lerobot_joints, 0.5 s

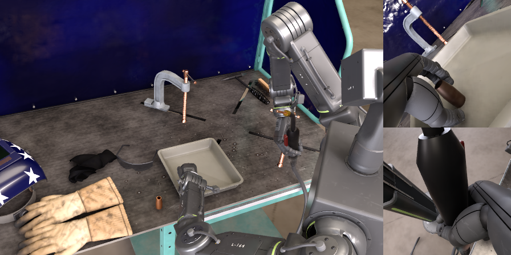R joints 141 3 135 136 -146 -58 -111, 180 -307 1120, -79 4 -62, 44 74 -51, 0, tips 13 33 103, 19 44 104, 6 47 104, -8 37 46, -18 35 43. L joints 58 -5 -94 61 40 -18 25, 502 -243 917, 16 -32 -93, -42 83 -36, 38, tips 12 -14 105, 20 -64 106, 5 -65 105, -8 -33 54, -18 -33 50. Torso joints 842. Camera 180 677 1913, 26 -74 -62, -93 -37 5
{"right_j1.pos": 140.7, "right_j2.pos": 2.6, "right_j3.pos": 135.3, "right_j4.pos": 136.2, "right_j5.pos": -146.3, "right_j6.pos": -58.3, "right_j7.pos": -110.8, "right_grip.pos": 0, "right_thumb_x.pos": 13.0, "right_thumb_y.pos": 33.2, "right_thumb_z.pos": 102.5, "right_index_x.pos": 19.0, "right_index_y.pos": 44.0, "right_index_z.pos": 103.8, "right_middle_x.pos": 5.8, "right_middle_y.pos": 47.2, "right_middle_z.pos": 104.2, "right_ring_x.pos": -8.1, "right_ring_y.pos": 36.6, "right_ring_z.pos": 46.4, "right_little_x.pos": -18.3, "right_little_y.pos": 34.8, "right_little_z.pos": 42.9, "left_j1.pos": 57.9, "left_j2.pos": -5.1, "left_j3.pos": -93.7, "left_j4.pos": 60.8, "left_j5.pos": 39.6, "left_j6.pos": -18.2, "left_j7.pos": 24.8, "left_grip.pos": 47, "left_thumb_x.pos": 12.3, "left_thumb_y.pos": -14.1, "left_thumb_z.pos": 104.6, "left_index_x.pos": 19.9, "left_index_y.pos": -64.4, "left_index_z.pos": 105.9, "left_middle_x.pos": 4.9, "left_middle_y.pos": -64.6, "left_middle_z.pos": 105.0, "left_ring_x.pos": -8.1, "left_ring_y.pos": -33.2, "left_ring_z.pos": 54.0, "left_little_x.pos": -18.0, "left_little_y.pos": -33.0, "left_little_z.pos": 49.7, "t1.pos": 842.0}

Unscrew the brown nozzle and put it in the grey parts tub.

{"right_j1.pos": 141.0, "right_j2.pos": 2.1, "right_j3.pos": 135.3, "right_j4.pos": 136.3, "right_j5.pos": -146.4, "right_j6.pos": -58.2, "right_j7.pos": -110.8, "right_grip.pos": 0, "right_thumb_x.pos": 14.1, "right_thumb_y.pos": 50.9, "right_thumb_z.pos": 94.8, "right_index_x.pos": 17.5, "right_index_y.pos": 36.1, "right_index_z.pos": 100.8, "right_middle_x.pos": 3.8, "right_middle_y.pos": 29.1, "right_middle_z.pos": 91.1, "right_ring_x.pos": -8.6, "right_ring_y.pos": 36.2, "right_ring_z.pos": 46.6, "right_little_x.pos": -17.7, "right_little_y.pos": 34.0, "right_little_z.pos": 43.5, "left_j1.pos": 60.2, "left_j2.pos": -0.9, "left_j3.pos": -90.7, "left_j4.pos": 70.5, "left_j5.pos": 38.7, "left_j6.pos": -25.4, "left_j7.pos": 27.2, "left_grip.pos": 47, "left_thumb_x.pos": 12.4, "left_thumb_y.pos": -13.4, "left_thumb_z.pos": 104.6, "left_index_x.pos": 19.8, "left_index_y.pos": -64.5, "left_index_z.pos": 105.9, "left_middle_x.pos": 4.9, "left_middle_y.pos": -63.8, "left_middle_z.pos": 105.1, "left_ring_x.pos": -8.1, "left_ring_y.pos": -33.6, "left_ring_z.pos": 55.2, "left_little_x.pos": -17.8, "left_little_y.pos": -33.0, "left_little_z.pos": 50.0, "t1.pos": 842.3}
